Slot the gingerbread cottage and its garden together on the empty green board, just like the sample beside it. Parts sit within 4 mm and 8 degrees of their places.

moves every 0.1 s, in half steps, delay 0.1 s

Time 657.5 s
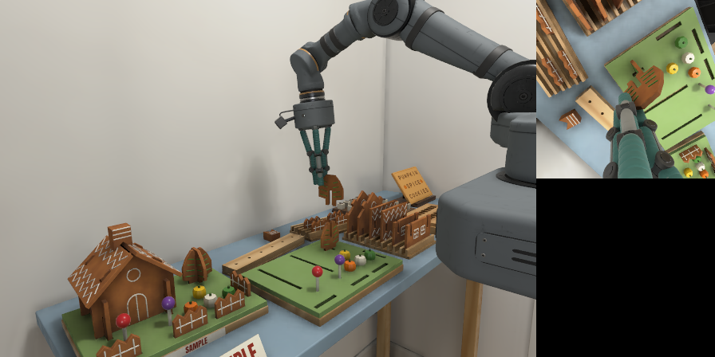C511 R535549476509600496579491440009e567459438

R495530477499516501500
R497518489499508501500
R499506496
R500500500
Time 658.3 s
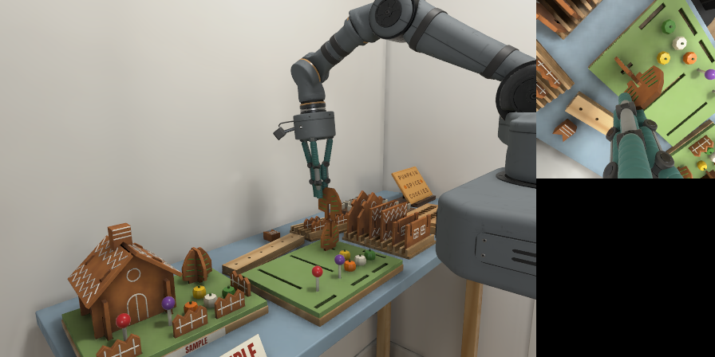C511 R534556470507600493568490427009e568460436

R501520501
R501524501
R500530500
R500538500
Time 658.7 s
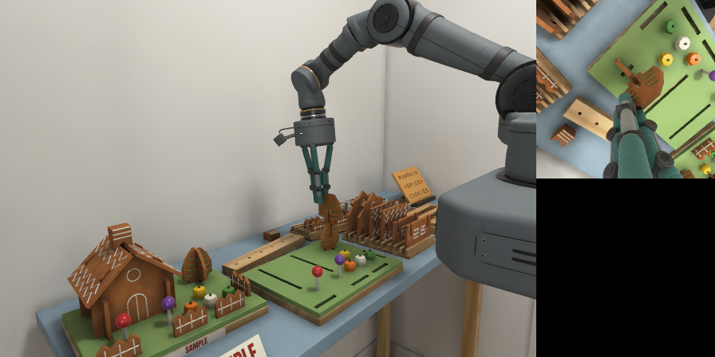C511 R534561470507599492567489427009e567463437

R500542500
R500544500
R500546500
R500546500
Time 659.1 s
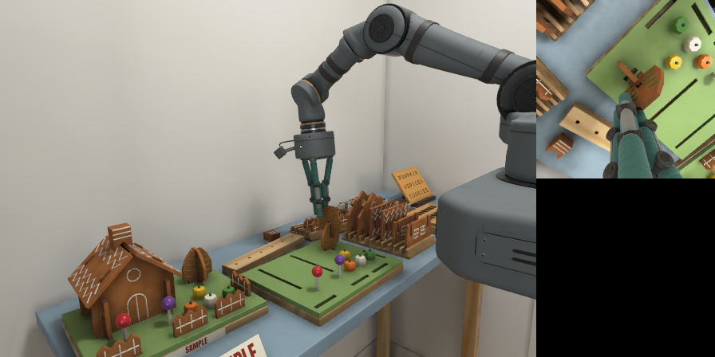C511 R534569470507599492567489427009e565467439

R500540500e499530504
R501534499
R501528499
R501524499
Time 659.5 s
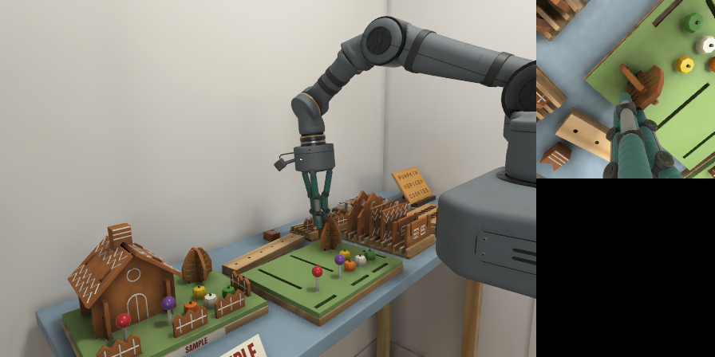C511 R534576470507599492567490427009e565472440

hold
hold
R500504500
R501500501500500500510
hold
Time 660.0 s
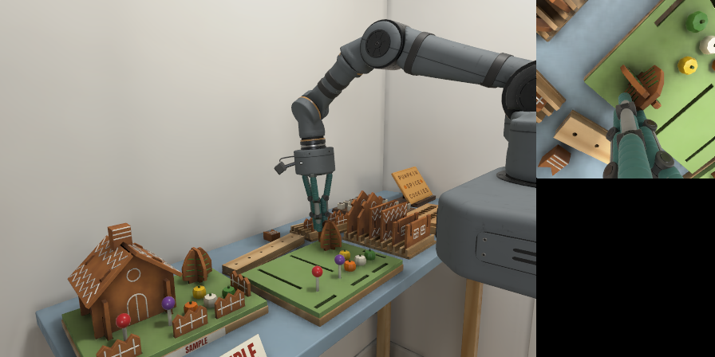C511 R533578470507599492567490427009e564473440

hold
hold
hold
hold
R500500500
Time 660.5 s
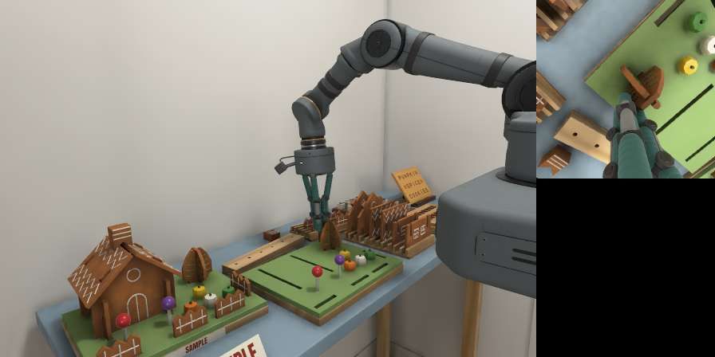C511 R534578470506599492567490427011e565473440

hold
hold
hold
R499478501
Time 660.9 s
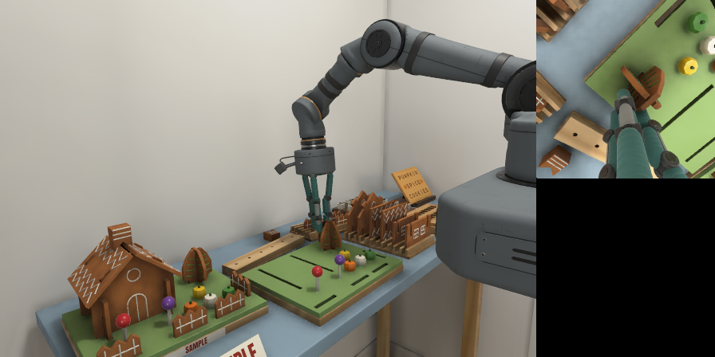C511 R534578470507599492567490427019e565473440

R498458507500500500508
R502454531501504501500
R508466560506510503500
R513492582507512504500
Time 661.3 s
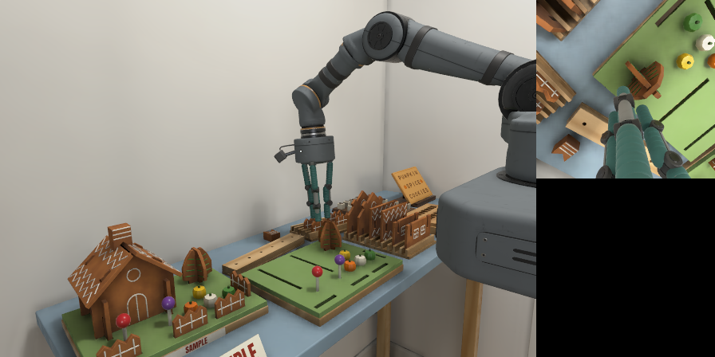C511 R534570475505600493566491425027e566470441

R513518591507512504500
R514532589507514504500
R513532582508512506500
R510528565507510504500
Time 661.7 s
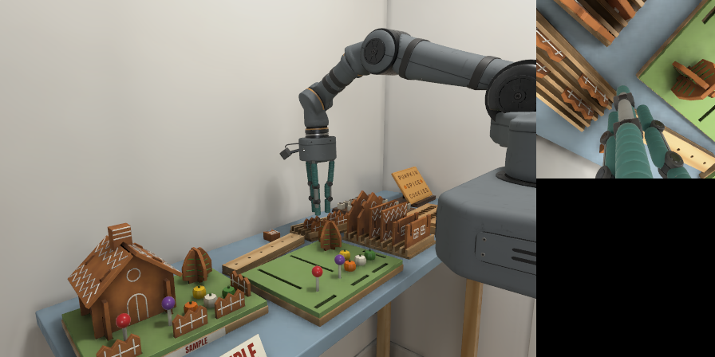C511 R537573493502600497558497419027e567475449

R506524544506506503500
R502514523504504501500
hold
R500500500
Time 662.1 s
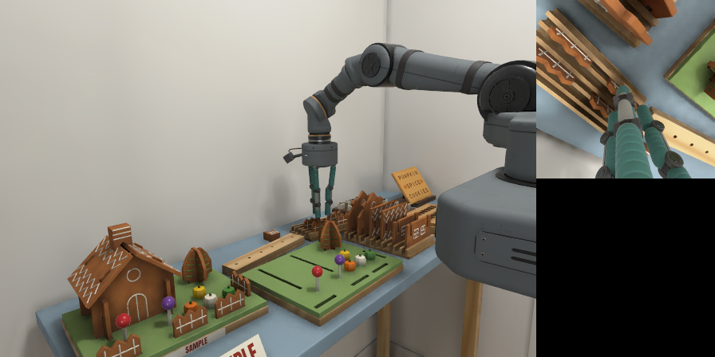C511 R538577501500600500555500416027e567482455

hold
R500502500
R500508500
R501516499
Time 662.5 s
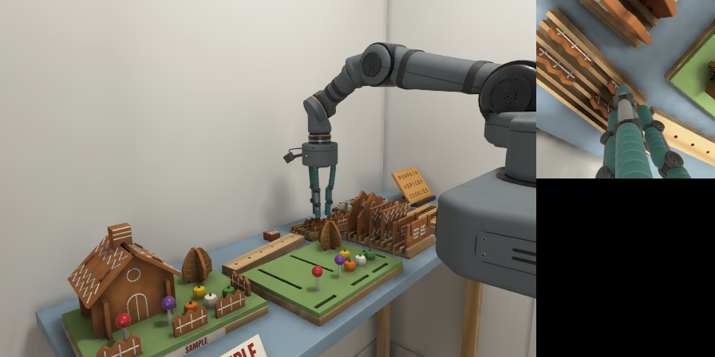C511 R538578501500600501555500416027e568481455

R501522499
R501526499
R500528500
R500528500
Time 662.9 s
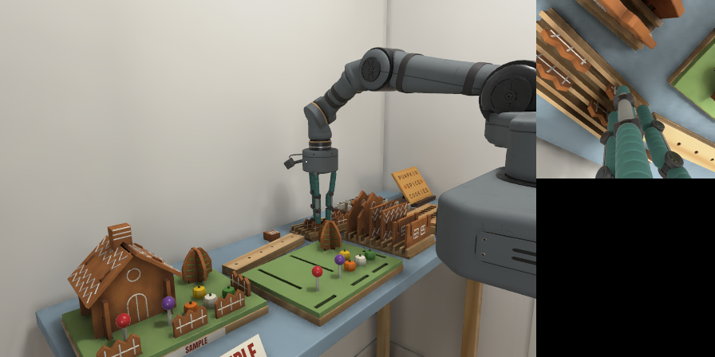C511 R538582501500600500555500416027e567484455

R500516503
hold
R500500500
R499500499500500500481
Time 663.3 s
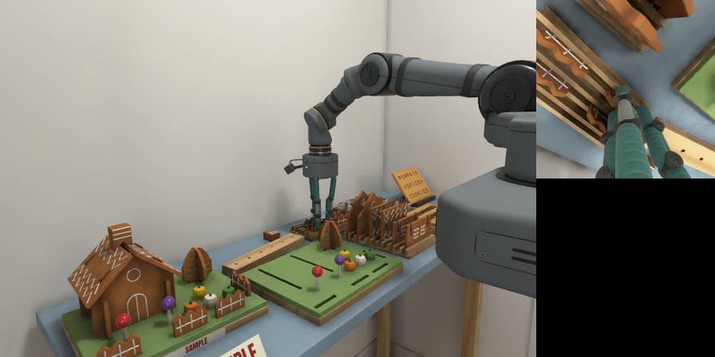C511 R538585501500600500555500416027e567486456

hold
R500500500
hold
hold
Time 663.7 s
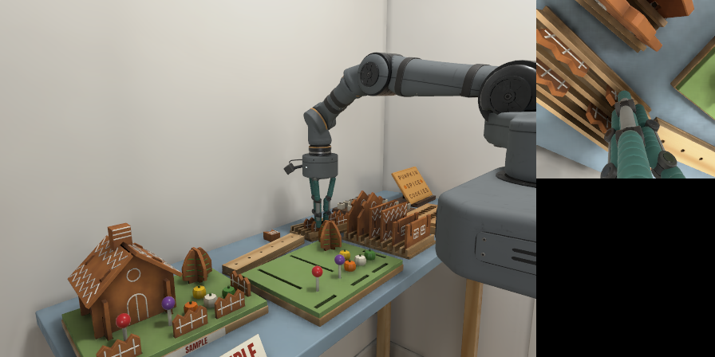C511 R538585501500600500555500416014e567486456

hold
R500500500500500500495
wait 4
R500476500e506492494
R500450497
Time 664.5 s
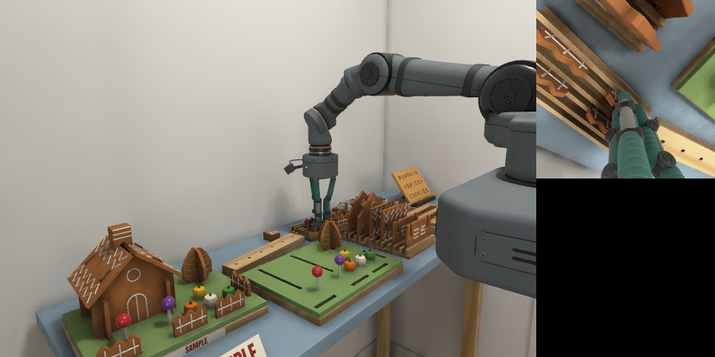C511 R538585501500600500555500416013e567486456

R504426487
R509416472500498500500
R518420452501496499500
R524430432501496496500
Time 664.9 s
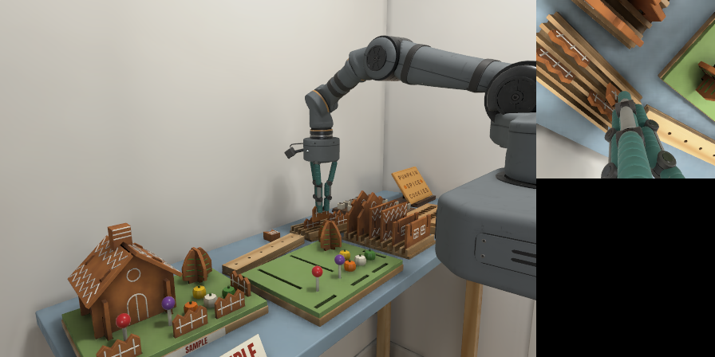C511 R539571498500600501555501417013e570476451

R527440418500494494500
R530452413499494496500
R531466409499494496500
R531476406500494494500
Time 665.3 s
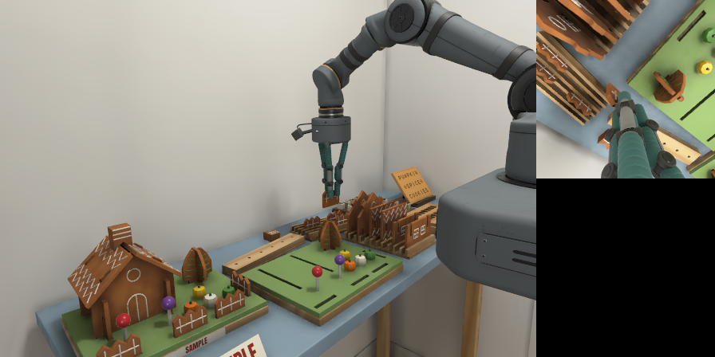C511 R544558482502600504559502419013e577460438

R531494403501494496500e531464431
R533512404501494496500
R533530407500492494500
R530542413500492494500
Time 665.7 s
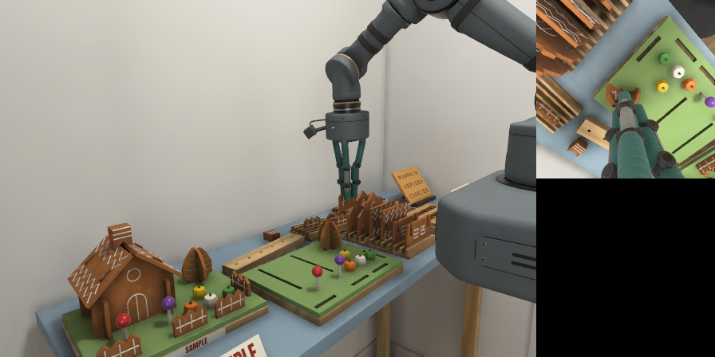C511 R551556462504600506562502422013e584452423

R527554416500494497500
R527560418500496497500
R527560424500496497500e482502479
R524556435501496499500e472504488
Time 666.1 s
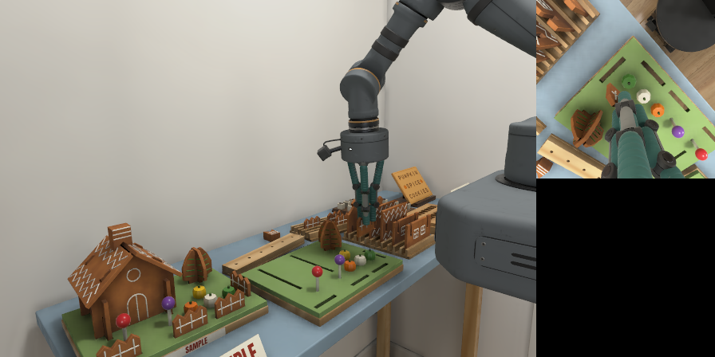C511 R557567444507599508566501425013e585451413

R515550455501496499500e473510493
R510540470
R504522485
hold
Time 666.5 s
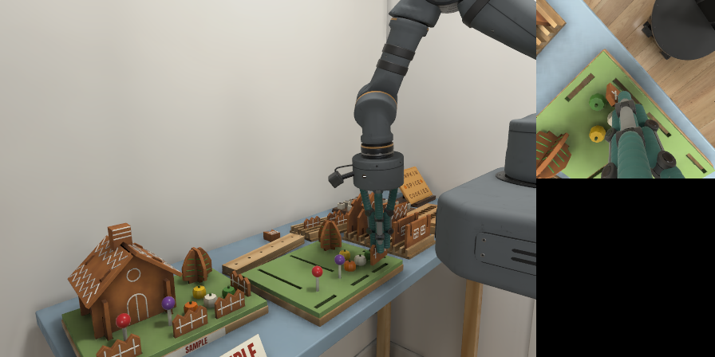C511 R561578433508599509568501427013e580453411

hold
hold
hold
R501504501
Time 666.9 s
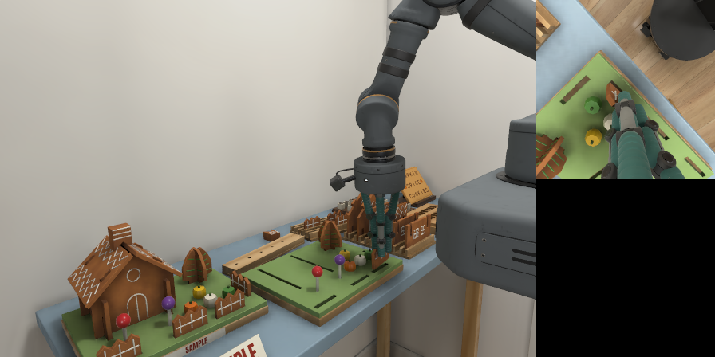C511 R561579433508599509568501427013e580453411

R501510501
R497512500
R496510499
R496506496
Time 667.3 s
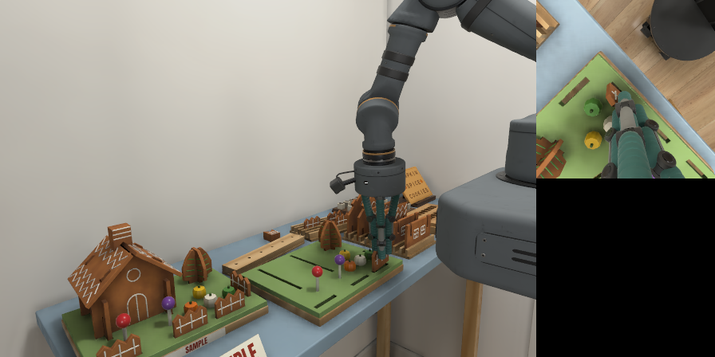C511 R561580433508599509568501427013e579455411

R496506496497500503500
R499506499493498507500
R501508501490498510500
R503516503490500510500
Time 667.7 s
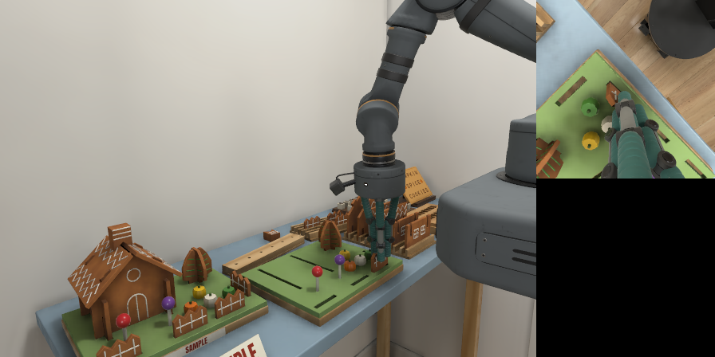C511 R561581432506600506568501427013e579455413

R501520504493500507500
R501516504496500504500
hold
hold
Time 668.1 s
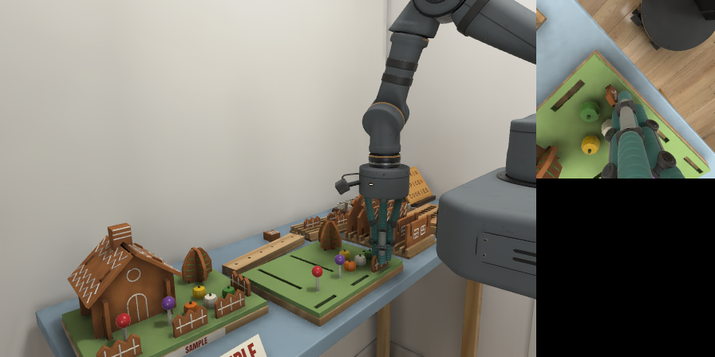C511 R561584433500600501568501427013e581456418

R500506500
R500500500500500500515
hold
hold
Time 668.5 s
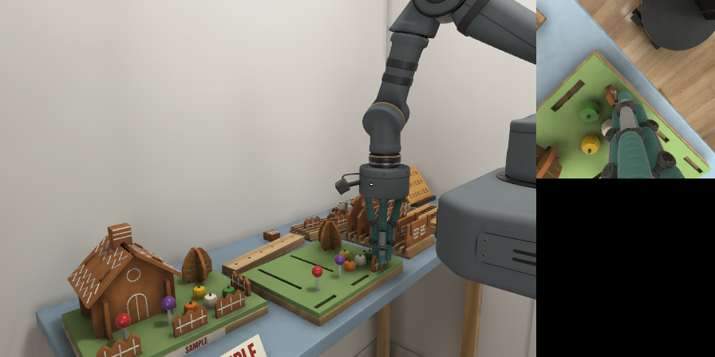C511 R561584433500600501568501427013e581456417

hold
hold
hold
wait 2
R500476500
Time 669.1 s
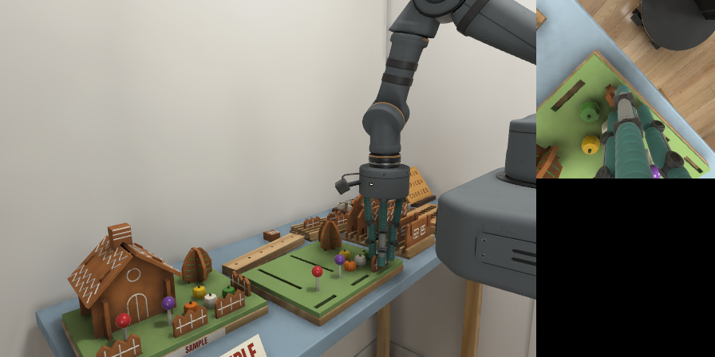C511 R561584433500600501568501427028e581456417

R497450506500500500504
R490436530500502500500
R481436558500504500500
R469450583500504500500
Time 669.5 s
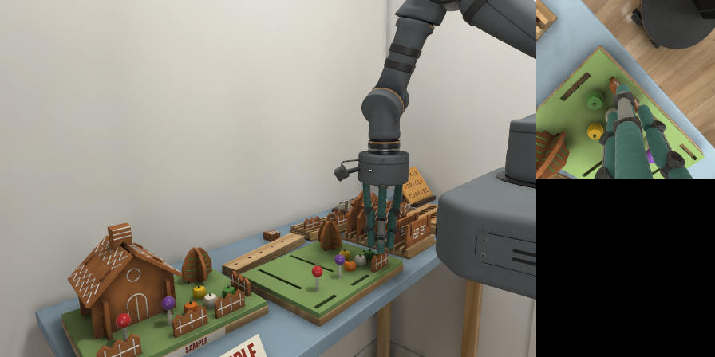C511 R561575435500600501568501426032e584450416

R463470594499506499500
R462482601499506499500
R462488604501506499500
R463496603503506500500
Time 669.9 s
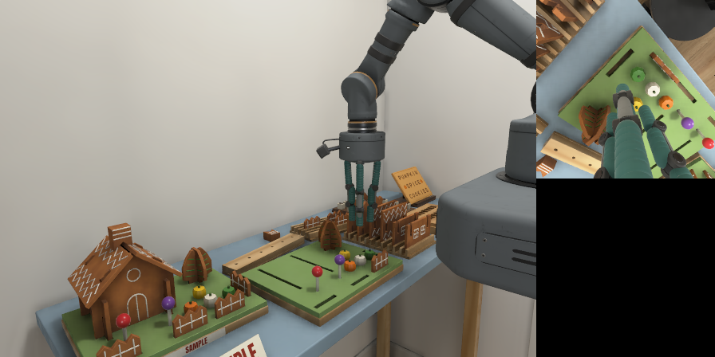C511 R555567452500600500565500424032e583450425

R462502601503508500500
R460510603501508501500
R462516601503506500500
R463524600503506500500
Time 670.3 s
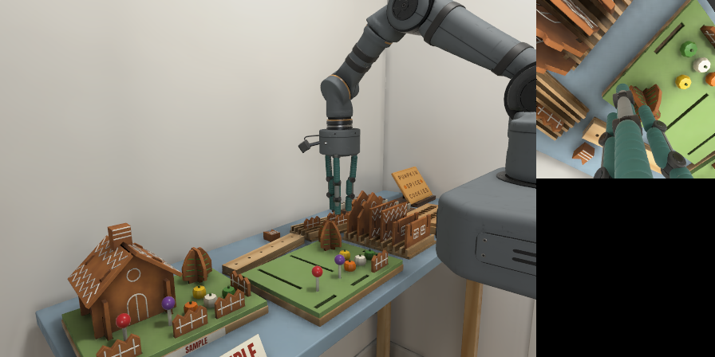C511 R547566473500600500561500421032e576459439

R463528597503506500500
R463532597503506500500
R465532590504504501500
R472530572504504501500
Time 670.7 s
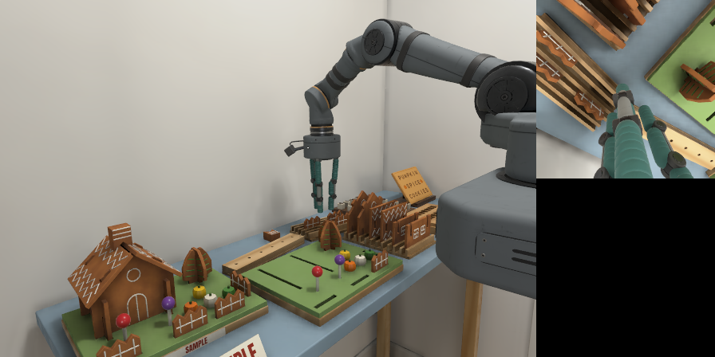C511 R538572497501600499557499418032e566473452

R482524551
R490514527
hold
R500500503
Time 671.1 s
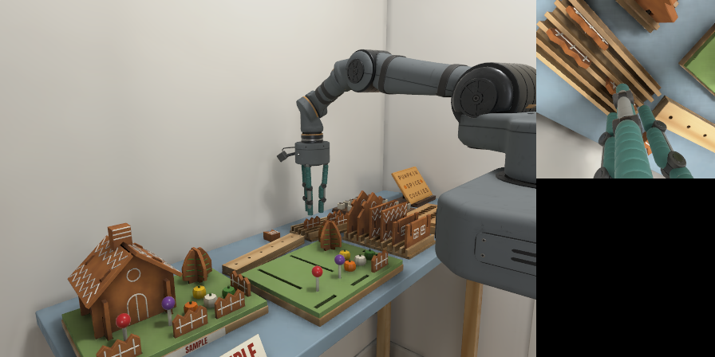C511 R534577508500600500555500417032e561484459

hold
hold
R500508500
R500514500
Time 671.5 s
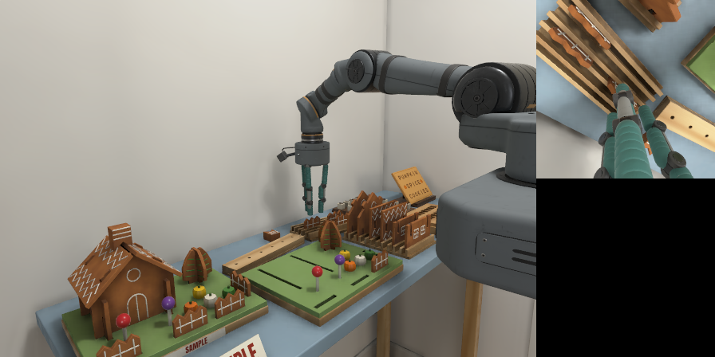C511 R534577508500600501555501417032e561484459

R500522500e504524501
R500526500e503526503
R503530500e500518503
R500526500
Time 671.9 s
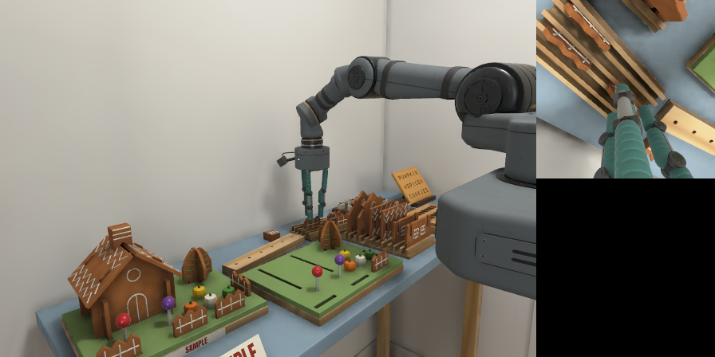C511 R534582508500600501556501417032e561488459

R497516500
R500504500500502500500
R501498501
R501500501500500500476
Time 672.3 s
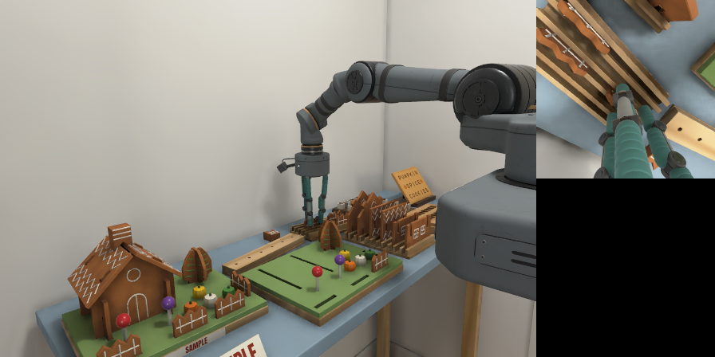C511 R534585508500600501555501417032e561490460

R500500500
hold
hold
hold
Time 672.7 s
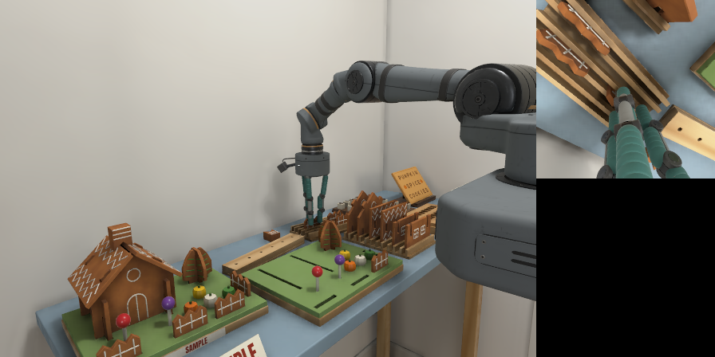C511 R534585508500600501555501417020e561490460

hold
hold
hold
hold
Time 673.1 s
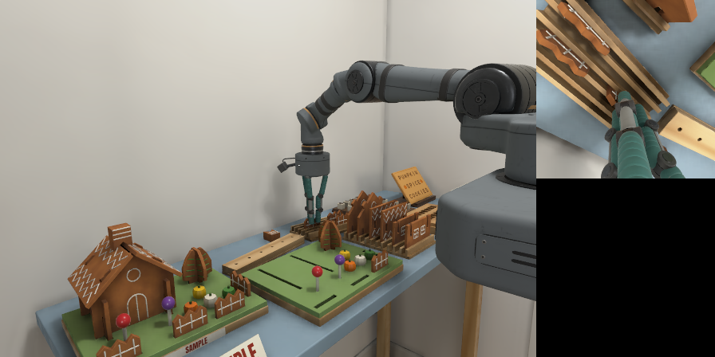C511 R534585508500600501555501417013e561490460

hold
R500476500
R500450497
R503424483500500500504
R506416463499498499500
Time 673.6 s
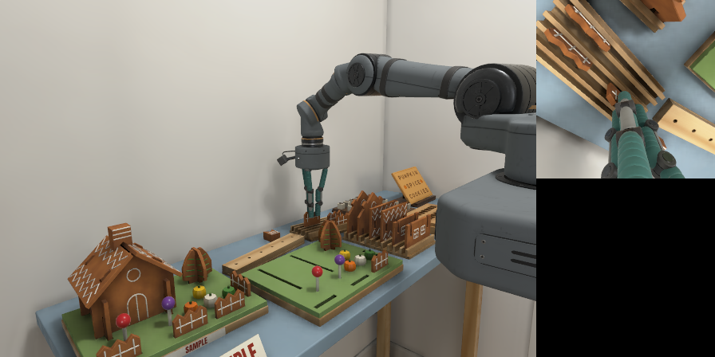C511 R534578508500600501555501417013e561486459

R509424438500496497500
R511440417500496497500
R514454403500496497500
R516462398500494497500e528434434
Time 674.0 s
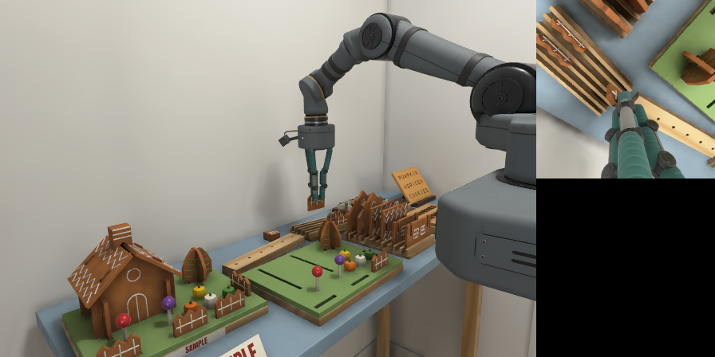C511 R536563494501600503557502418013e566468449

R514468397499494496500e528444431
R514472397499494496500e522448434
R516478396500494494500e521452432
R516482396500496494500e519458434
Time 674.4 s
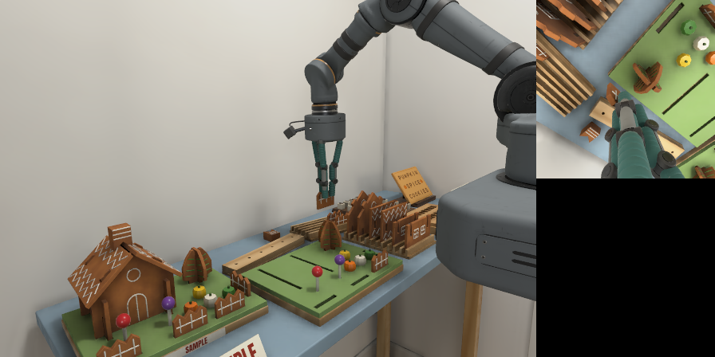C511 R538557475502600504560502420013e572454434

R517488394499496496500e524464435
R516494393500494497500
R517502394500494497500
R516506393500494494500
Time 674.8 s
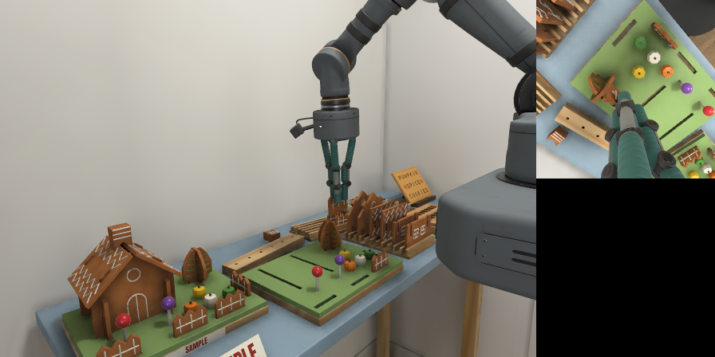C511 R542554450505600507564502423013e577446419

R516510396500494494500
R514518400500496497500
R514536408500496497500
R513556424500496497500
